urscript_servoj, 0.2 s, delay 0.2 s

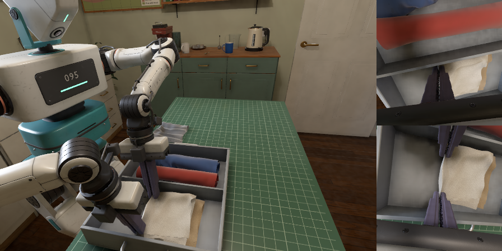R joints 74 49 -73 99 -94 83 -56, 497 -195 43, 9 23 -97, 97 22 14, 4. L joints 100 3 -107 86 92 -63 6, 472 -89 43, 18 -18 -97, 97 22 14, 3. Torso joints 296. Base. Camera 765 -418 508, -39 77 -50, 90 43 -5
servoj([1.2882, 0.8601, -1.2765, 1.7342, -1.6483, 1.4434, -0.9736]) # right
rq_move(247) # right
servoj([1.7482, 0.0536, -1.8662, 1.5072, 1.6063, -1.1003, 0.0964]) # left
rq_move(248) # left
set_torso([0.296])
set_base([0.000, 0.000, 0.0000])

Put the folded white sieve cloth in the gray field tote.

servoj([1.2773, 0.8895, -1.2748, 1.7829, -1.6501, 1.4384, -0.9541]) # right
rq_move(186) # right
servoj([1.7522, 0.0525, -1.8678, 1.5445, 1.5916, -1.0978, 0.1376]) # left
rq_move(199) # left
set_base([0.000, 0.000, 0.0003])
